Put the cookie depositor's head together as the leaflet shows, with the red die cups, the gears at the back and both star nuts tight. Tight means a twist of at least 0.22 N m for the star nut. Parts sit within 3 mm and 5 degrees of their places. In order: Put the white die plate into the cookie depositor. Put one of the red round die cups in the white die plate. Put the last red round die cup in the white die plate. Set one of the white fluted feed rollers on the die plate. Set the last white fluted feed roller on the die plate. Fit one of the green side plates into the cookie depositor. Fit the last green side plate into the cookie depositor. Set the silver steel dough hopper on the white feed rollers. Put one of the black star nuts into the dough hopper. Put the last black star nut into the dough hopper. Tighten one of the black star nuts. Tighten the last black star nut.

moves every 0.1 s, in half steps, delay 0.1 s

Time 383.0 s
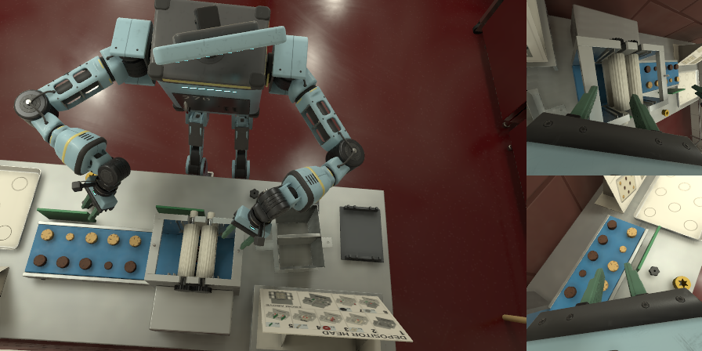C565 R377817356442576471450495587036e348765418 L506799332449577462416465542058e592774401

R438566535497560512500e513524490 L604482520452518495500
R439566533494556515500e511516489 L602484521453518493500
R442562530491550516500e509520493 L596486519456518492500
R452556527492538514500 L580492516464518492500
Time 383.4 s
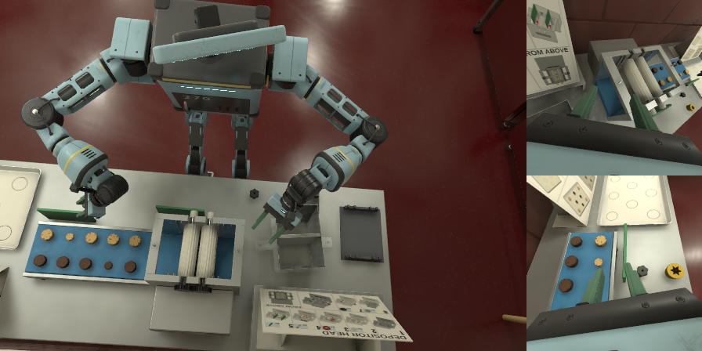C565 R364831363427569496491496600036e350770416 L528795337446563444422488562058e610772423

R464538518493526512500 L558490511474514494500
R478524510495516507500 L536498507484508496500
R491510505
L502500501
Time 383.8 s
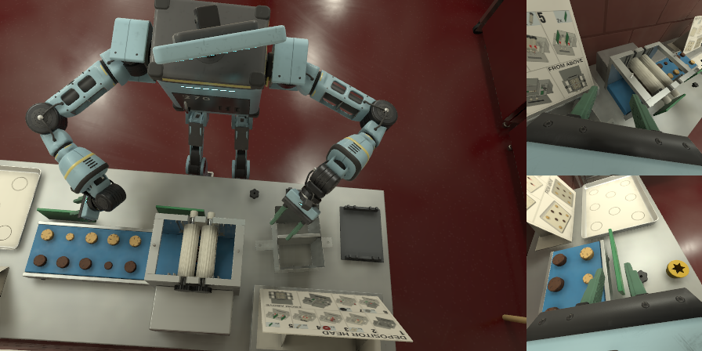C565 R358837365424564503504500600036e351773416 L537794339444557440426500568058e615769431

hold
hold
R480514500
R461530501
R452540501
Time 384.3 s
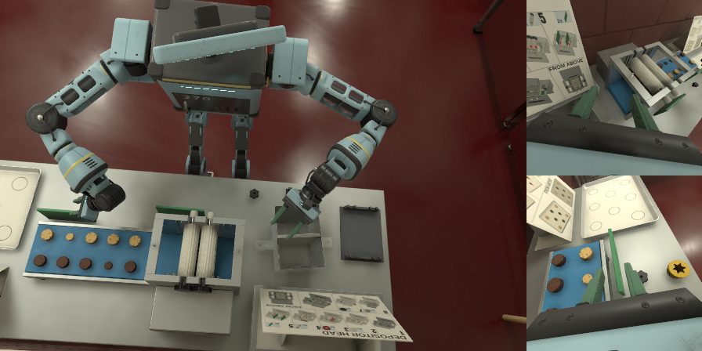C565 R356839366424564503504500600036e350774418 L537794339444557440426500568058e615769432

R454540502
R458536502
R464530502
R469526502
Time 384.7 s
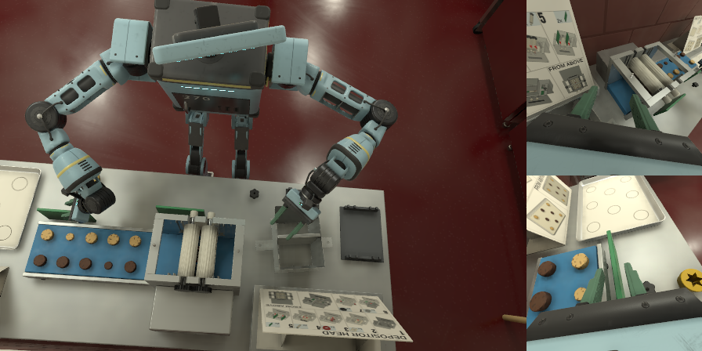C565 R347846366424564503504500600036e348776420 L537794339444557440426500568058e615769432

R471522501
R483514499
hold
hold
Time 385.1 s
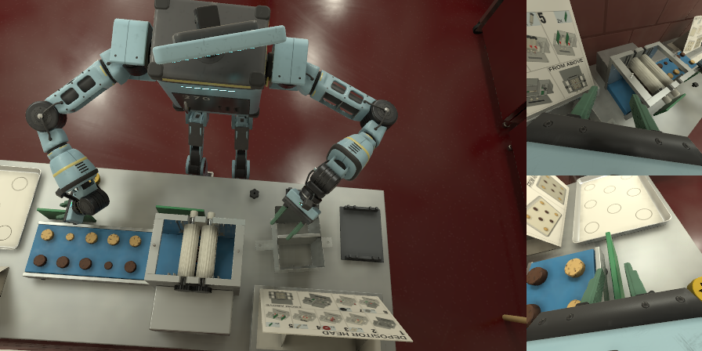C565 R341851366424565503504500600036e348777421 L537794339444557440426500568058e615769432

hold
R500500500500500500464
hold
hold
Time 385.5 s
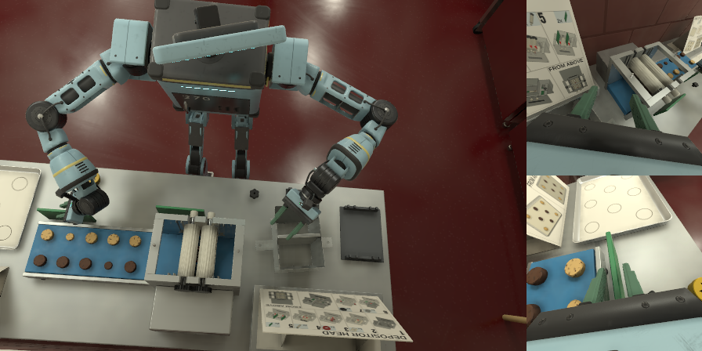C565 R341851366424565503504500600016e348777421 L537794339444557440426500568058e615769432

hold
hold
hold
R502486501
R504464502
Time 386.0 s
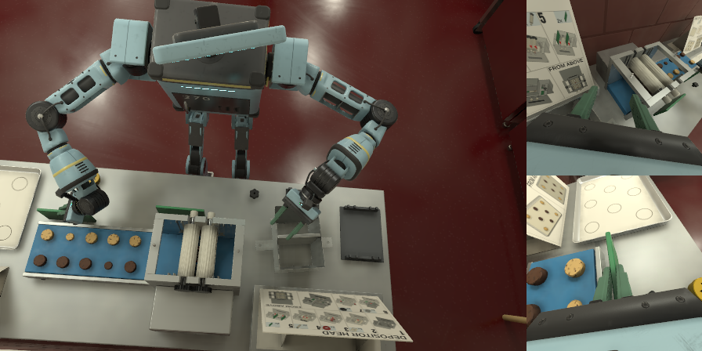C565 R341851366424565503504500600010e348777421 L537794339444557440426500568058e615769432

R510442502499498502500
R524428506500496500500e486466507
R540420504500492500500e490464504
R557418498500484500500e494466500
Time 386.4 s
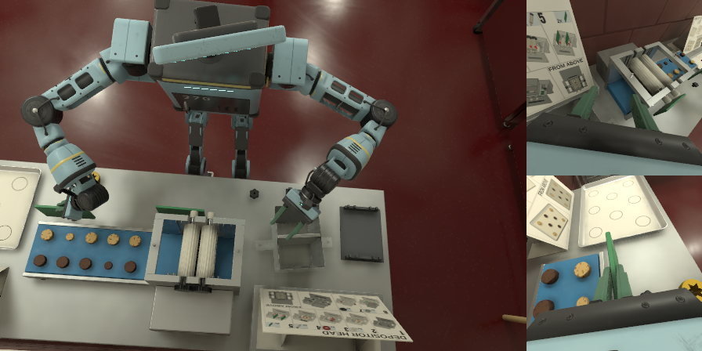C565 R344840367424565502502500600010e345772423 L537794339444557440426500568058e615769432

R568424487500476500500
R571436475502468501500
R571444465502464501500e513466473
R572450463501462498500e516460472
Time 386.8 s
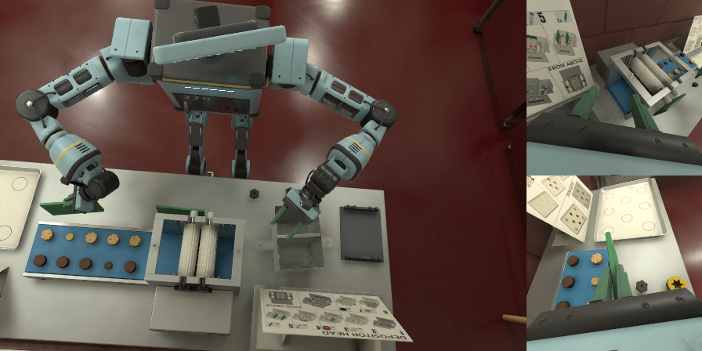C565 R360822363425565486481500598010e346764420 L537794339444557440426500568058e615769432

R572452463501462498500
R572452463501462498500
R572452463500462500500
R575450462500462500500
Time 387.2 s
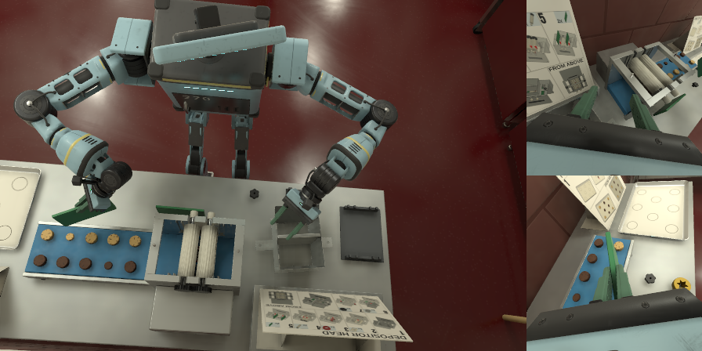C565 R375812355433566466454499589010e350758415 L537794339444557440426500568058e615769432

R574452464501462498500
R574452464501462498500e519470480
R574452464501462498500e522468479
R573452465500462500500e521472481
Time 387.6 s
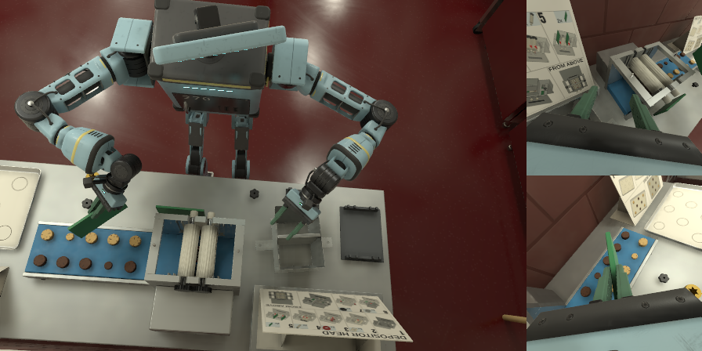C565 R392801347446566448431499572010e354752410 L537794339444557440426500568058e615769432

R575452466500462500500e518474484
R575448466501462498500
R575452466501462498500
R577452467501460498500
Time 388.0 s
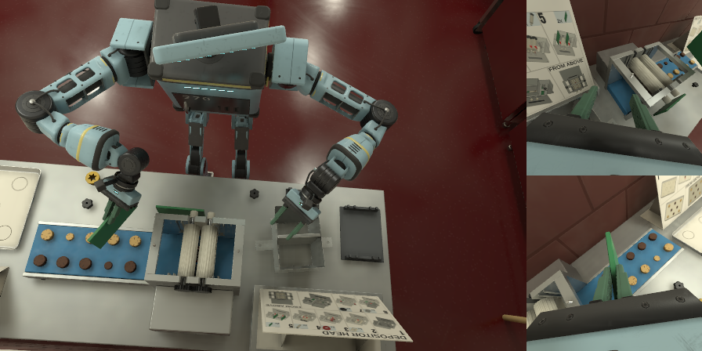C565 R408791340463567436413499549010e359747406 L537794339444557440426500568058e615769432

R579454466501460498500
R584458466500462500500e531480478
R595474466500464500500e543484470
R605490466501468498500e551492465
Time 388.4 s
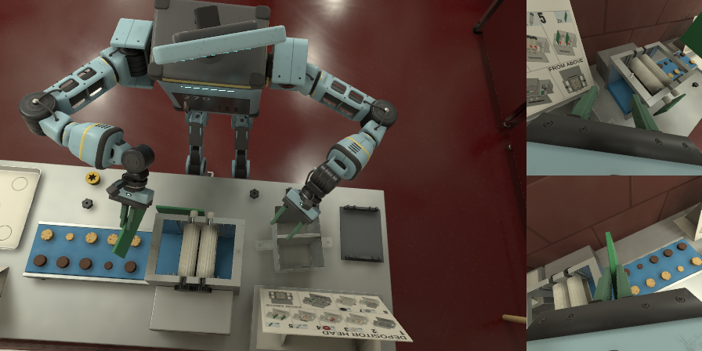C565 R423783334481568429403499526010e363744403 L537794339444557440426500568058e615769432

R604510470501474498500e559502462
R592530476498482499500e561512463
R574540483
R552534489500496500500
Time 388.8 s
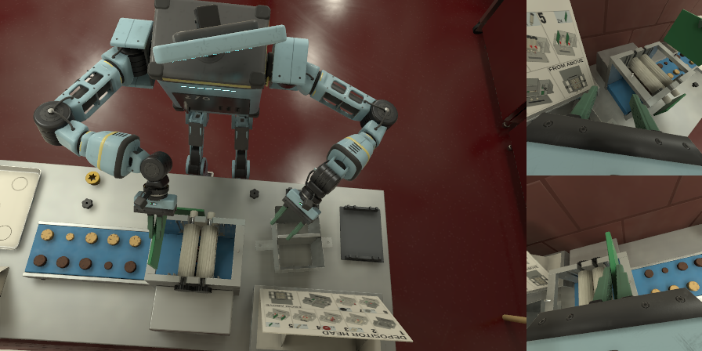C565 R445784327495568427400500506010e376744395 L537794339444557440426500568058e615769432

R530524495
R511512500
R502502501
hold
